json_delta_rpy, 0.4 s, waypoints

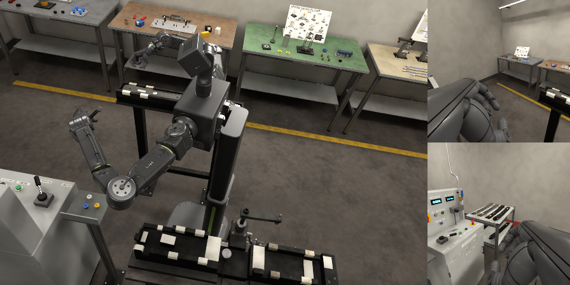R 466 -201 402, -6 65 -76, 96 25 14, 7, tips 14 26 91, 15 53 92, 5 36 62, -8 34 56, -18 33 50. L 464 202 404, -6 -65 -76, -96 25 -14, 7, tips 14 -25 91, 15 -53 92, 5 -36 62, -8 -34 56, -18 -33 50. Base. Camera -215 947 1287, 13 -67 -73, -95 -30 11

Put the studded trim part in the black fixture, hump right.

{"right": {"position": {"x": 1.0, "y": 0.0, "z": -0.4}, "rotation": {"roll": 0.0, "pitch": 0.1, "yaw": 0.0}, "thumb": {"thumb_x": 0.0, "thumb_y": 0.8, "thumb_z": -0.6}, "index": {"index_x": -0.2, "index_y": -0.1, "index_z": 0.3}, "middle": {"middle_x": -0.1, "middle_y": -0.1, "middle_z": 0.2}, "ring": {"ring_x": -0.1, "ring_y": -0.5, "ring_z": -0.6}, "little": {"little_x": -0.5, "little_y": -0.3, "little_z": 0.5}}, "left": {"position": {"x": 1.0, "y": -0.3, "z": -0.5}, "rotation": {"roll": -0.1, "pitch": -0.2, "yaw": -0.1}, "grip": 0.08, "thumb": {"thumb_x": -0.1, "thumb_y": -0.2, "thumb_z": -0.7}, "index": {"index_x": -0.2, "index_y": -0.1, "index_z": 0.0}, "middle": {"middle_x": -0.1, "middle_y": 0.0, "middle_z": 0.3}, "ring": {"ring_x": 0.6, "ring_y": 0.0, "ring_z": -0.5}, "little": {"little_x": -0.5, "little_y": 0.3, "little_z": 0.4}}, "base": {"forward": 29.2, "left": 11.0, "turn_left": -11.7}}
